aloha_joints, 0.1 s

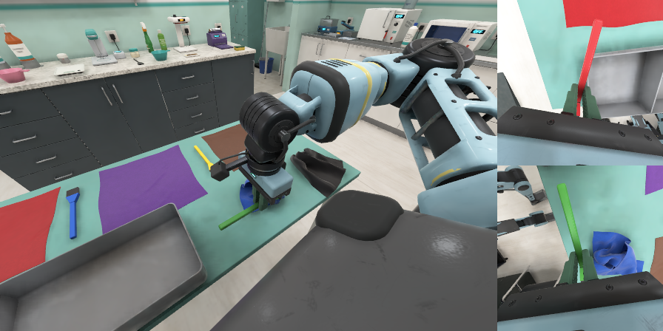R joints 143 58 -107 137 -80 83 -8, 360 -227 921, 1 1 -100, 100 -9 1, 11. L joints 127 68 -86 89 93 -99 -4, 519 466 959, 1 -1 -100, -42 -91 0, 11. Torso joints 361. Base. Head -40 44. Camera 193 -53 1267, 56 -46 -69, -64 -77 0
[2.219, 1.182, -1.507, 1.546, 1.617, -1.736, -0.063, 0.10, 2.498, 1.012, -1.869, 2.397, -1.405, 1.442, -0.133, 0.10, 0.361, 0.000, 0.000, 0.000, -0.693, 0.761]

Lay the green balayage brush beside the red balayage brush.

[2.267, 1.162, -1.525, 1.646, 1.657, -1.754, -0.078, 0.07, 2.517, 0.976, -1.852, 2.358, -1.368, 1.451, -0.138, 0.07, 0.360, 0.000, 0.000, 0.000, -0.693, 0.761]
